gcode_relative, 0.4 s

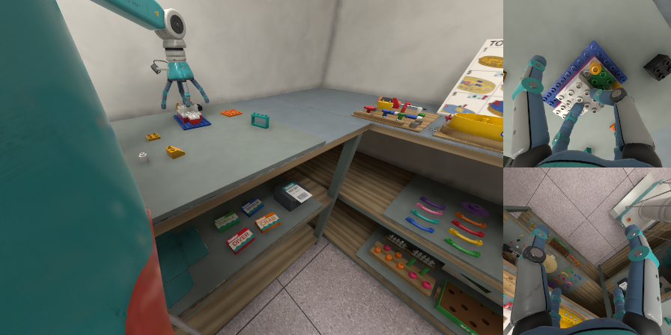R 455 -360 250, 0 0 -100, 1 100 0, 126, tips 0 -73 123, 72 0 123, 0 72 123, -72 0 123. L 338 706 73, 1 -1 -100, 11 99 -1, 18, tips 0 14 122, 76 0 122, 0 -18 123, -76 0 122. Base. Head 52 34. Camera 131 69 223, 51 65 -57, 78 -62 0

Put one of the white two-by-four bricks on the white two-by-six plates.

T2 G91 G1 X0.0 Y-0.7 Z12.5 A0.0 B0.0 C0.0 S23.3
T2 M100 (thumb) 0.0 24.8 11.9
T2 M100 (index) 15.3 0.0 -9.1
T2 M100 (middle) 0.0 -30.1 17.7
T2 M100 (ring) -14.2 0.0 -8.0
